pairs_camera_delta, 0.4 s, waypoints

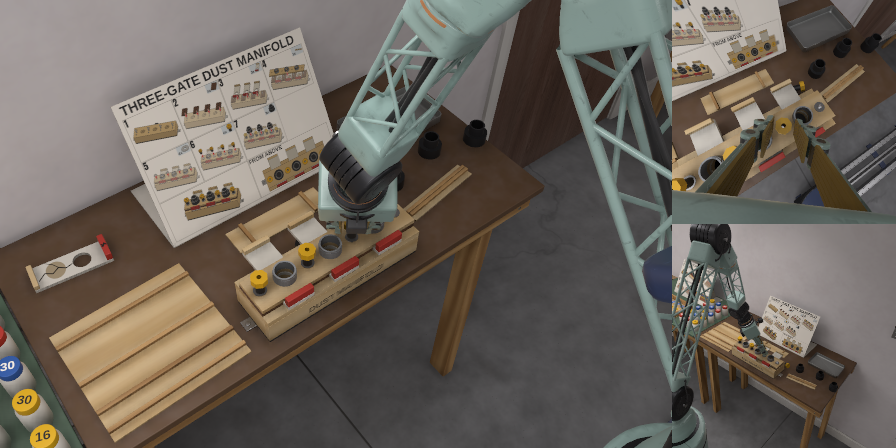R 31 -3 1282, -1 24 97, 100 1 0, 41. Camera 1117, 1 -64 -77

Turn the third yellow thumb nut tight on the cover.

position x=+0 y=-4 z=+1 rotation rx=-7.9 ry=-0.2 rz=+0.2
